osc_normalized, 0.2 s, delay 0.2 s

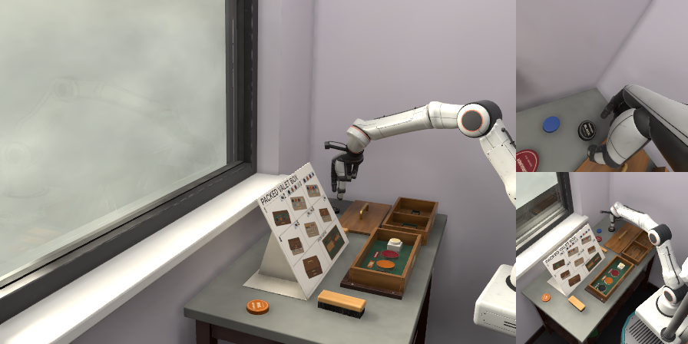R 799 -165 91, 6 5 -100, 66 -75 0, 44, tips 21 21 177, 21 112 178, 9 62 106, -14 57 94, -30 55 85. Base. Camera -90 1534 703, 58 -77 -27, -80 -60 1

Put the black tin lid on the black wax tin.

[0.017, -0.012, -0.035, 0.009, -0.004, -0.011, 0.35, 0.000, 0.000, 0.000, 0.000, 0.000, 0.000, 0.000, 0.000, 0.000, 0.000, 0.000, 0.000, 0.000, 0.000, 0.000, 0.000, 0.000, 0.000]
